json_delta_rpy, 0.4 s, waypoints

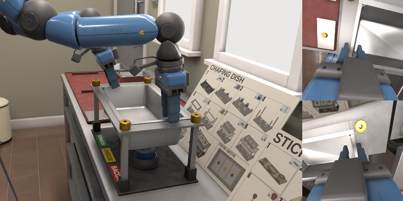R 628 -475 191, 10 1 -100, -2 -100 -1, 29. L 555 -151 193, 35 4 -94, 0 -100 -4, 28. Base. Camera 301 -1177 490, 34 88 -32, 94 -34 4

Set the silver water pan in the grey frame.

{"right": {"position": {"x": -0.5, "y": 4.9, "z": 2.6}, "rotation": {"roll": 0.0, "pitch": 0.2, "yaw": 0.1}, "grip": 0.55}, "left": {"position": {"x": 1.6, "y": 4.8, "z": 4.5}, "rotation": {"roll": 0.5, "pitch": 0.4, "yaw": -1.4}, "grip": 0.56}}
